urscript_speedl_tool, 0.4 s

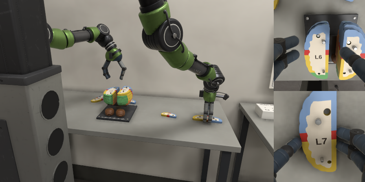R 346 435 896, 0 100 -1, -28 -1 -96, 50, tips 0 -35 146, 12 33 147, -12 32 147. L -122 269 1052, -1 100 0, 95 1 -31, 60, tips 0 39 146, 12 -38 147, -12 -37 146. Base. Camera 452, 0 32 95, 100 0 0

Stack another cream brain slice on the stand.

speedl(in_tool([-0.063, 0.005, -0.095, 0.00, 0.00, -0.20]), a=5) # right
rq_move(188) # right
set_thumb([0.000, 0.027, -0.005]) # right
set_index([0.000, -0.023, -0.003]) # right
set_middle([0.000, -0.022, -0.003]) # right
speedl(in_tool([0.116, -0.228, -0.001, -0.01, 0.01, 0.33]), a=5) # left
rq_move(134) # left
set_thumb([0.000, 0.000, 0.000]) # left
set_index([0.000, 0.000, 0.000]) # left
set_middle([0.000, 0.000, 0.000]) # left
set_base([0.000, 0.000, 0.000])
